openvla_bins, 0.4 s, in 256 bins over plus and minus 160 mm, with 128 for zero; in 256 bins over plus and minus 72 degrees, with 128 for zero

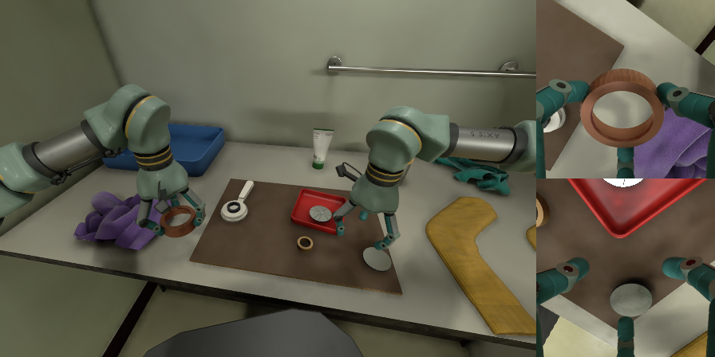R 215 118 503, 0 80 60, 100 -3 5, 77, tips 0 -47 147, 40 23 147, -40 23 147. L -205 91 488, 0 81 59, -61 47 -64, 69, tips 0 40 146, 38 -23 146, -37 -22 146. Base. Camera 1298, 0 -80 -60

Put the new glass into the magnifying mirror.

149 164 118 128 128 128 139 128 128 128 128 128 128 128 128 128 128 128 128 128 128 128 98 128 128 128 128 128 128 128 128 128 128 128 128
